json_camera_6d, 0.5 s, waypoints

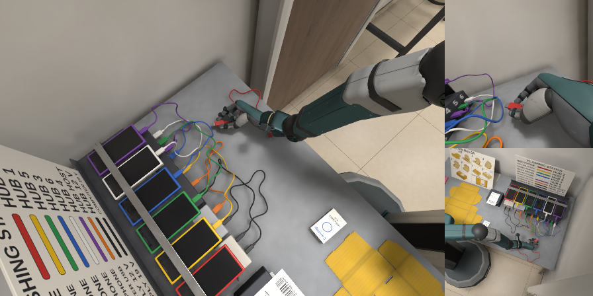R -3 -82 749, -83 38 41, -27 -91 31, 3, tips 15 35 124, 15 61 125, 7 45 63. Base. Camera 719, -5 -31 -95
{"arm": {"position": [-0.003, -0.082, 0.749], "rotation": [-0.496, -0.142, -0.857, -0.269, -0.913, 0.307], "gripper": 0.003, "thumb": [0.015, 0.035, 0.124], "index": [0.015, 0.061, 0.125], "middle": [0.007, 0.045, 0.063]}, "base": [0.000, 0.000, 0.000]}

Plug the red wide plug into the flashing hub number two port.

{"arm": {"position": [-0.003, -0.082, 0.749], "rotation": [-0.497, -0.142, -0.856, -0.267, -0.914, 0.306], "gripper": 0.000, "thumb": [0.015, 0.041, 0.122], "index": [0.016, 0.055, 0.123], "middle": [0.007, 0.045, 0.063]}, "base": [0.000, 0.000, 0.000]}
